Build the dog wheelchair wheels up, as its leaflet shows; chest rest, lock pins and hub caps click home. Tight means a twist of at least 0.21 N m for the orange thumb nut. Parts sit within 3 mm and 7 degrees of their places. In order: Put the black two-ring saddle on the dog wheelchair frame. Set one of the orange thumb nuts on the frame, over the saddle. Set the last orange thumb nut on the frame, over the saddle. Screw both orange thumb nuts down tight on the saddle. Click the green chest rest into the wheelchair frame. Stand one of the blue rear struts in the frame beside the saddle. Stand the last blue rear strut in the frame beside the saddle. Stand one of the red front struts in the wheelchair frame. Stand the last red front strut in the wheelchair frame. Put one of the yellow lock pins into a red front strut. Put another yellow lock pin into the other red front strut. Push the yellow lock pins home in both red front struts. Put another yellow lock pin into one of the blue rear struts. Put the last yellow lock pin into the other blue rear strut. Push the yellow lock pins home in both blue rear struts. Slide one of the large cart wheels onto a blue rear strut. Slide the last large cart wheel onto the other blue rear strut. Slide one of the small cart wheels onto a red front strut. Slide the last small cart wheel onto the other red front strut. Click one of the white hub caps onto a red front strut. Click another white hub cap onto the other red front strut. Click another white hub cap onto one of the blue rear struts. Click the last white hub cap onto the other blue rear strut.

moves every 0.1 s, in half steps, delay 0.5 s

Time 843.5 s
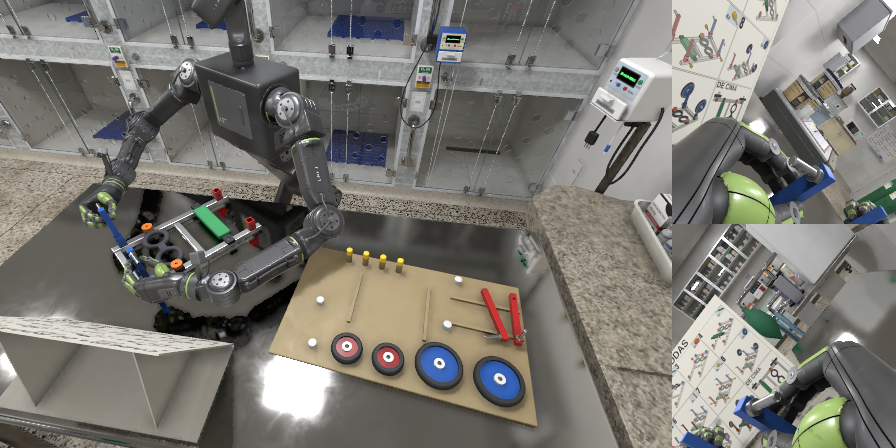C543 R349655417569503428428502431008t515531624i525554625m506554625r490542556l478542551e323655543 L384656381429501570570500571008t515465624i524441625m506441625r490457556l478458551e492655415

R501504503 L501502503
hold
hold
R500498500500500500500
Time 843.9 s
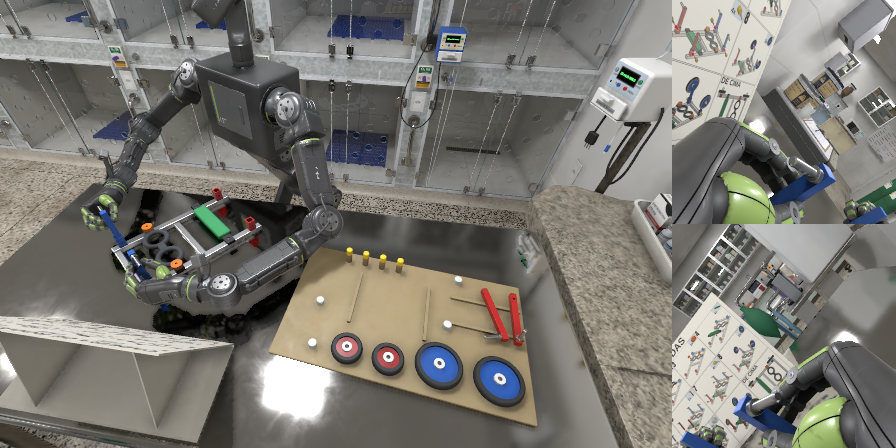C543 R349657417569503428428502431008t515531624i525554625m506555625r490543556l478542551e324657543 L384658381429501570570500571008t515465624i524441625m506441625r490457556l478458551e492656416

hold
R501498503
hold
hold
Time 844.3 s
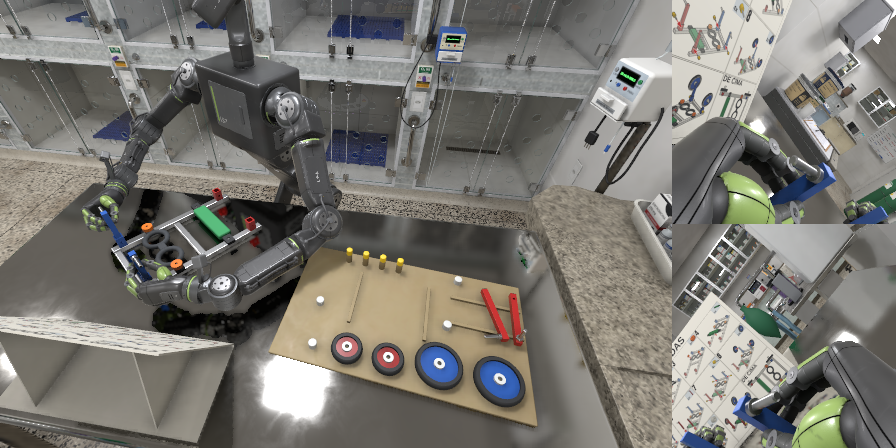C543 R350657417569502428428502431008t516531624i525554625m506555625r490543556l478542551e324657543 L384658381429501570570500571008t516464624i524441625m506441625r490457556l478459551e491656416

hold
Rt502523492i497490496m499488494 Lt502478492i498512496m499512495
R501500503t501509498i499496499m500495498 L502500501t501492497i499504498m500505498
R501502503t500499500i500501500m500501500 Lt500501500i500499500m500499500
R500504500502500501500t500497500i500503500m500503500 L502500501t500503500i500497500m500497500
R500502500t500496500i500505500m500505500 Lt500504500i500495500m500495500
Rt499486499i500518499m500518499r500498503l500499501 Lt499514500i500486500m500486500r500501502l500501501
Rt499490500i500516500m499515500r500498506l501498505 Lt499512500i499489500m500489500r500502506l500502505
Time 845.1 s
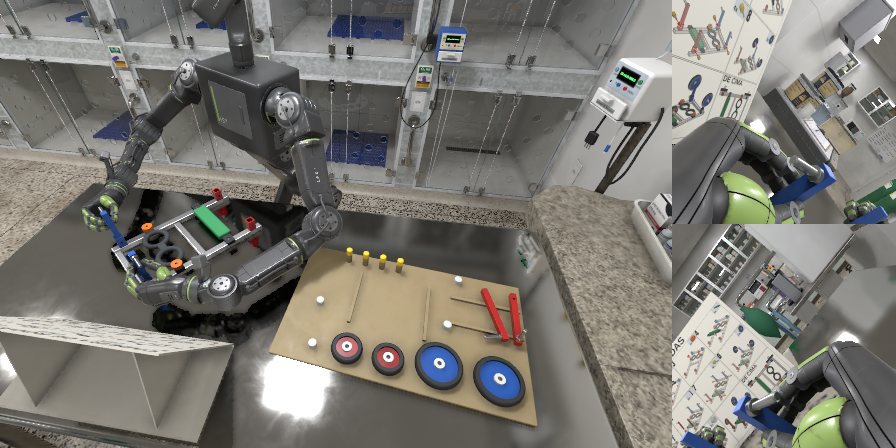C543 R349657417569502428428502431010t516530625i525555626m507555626r490543556l478542551e324657543 L384658381429501570570500571009t516466625i524441625m507441626r490457556l478459551e491656416

Rt499496500i499510500r500498506l500498504 Lr500502504l500501504
Rt500502500m500502500r500500503l501499506 Lt500502500r500503504l500500504
Rr500500502 Lr500502504l501501504
R501498503r500500502l501499503 Ll501501504
